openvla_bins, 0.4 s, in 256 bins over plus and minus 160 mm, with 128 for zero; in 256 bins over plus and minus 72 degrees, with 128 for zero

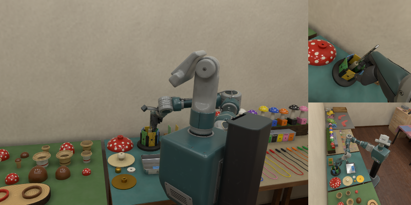R -4 143 1328, -10 90 42, -23 -43 87, 7, tips 15 31 124, 15 62 126, 7 43 74, -10 40 66, -22 39 60. Base. Camera 653, 5 -96 -29

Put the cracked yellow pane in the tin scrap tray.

125 128 128 128 133 130 18 128 128 128 128 128 128 128 128 128 128 128 128 128 128 128 128 128 128
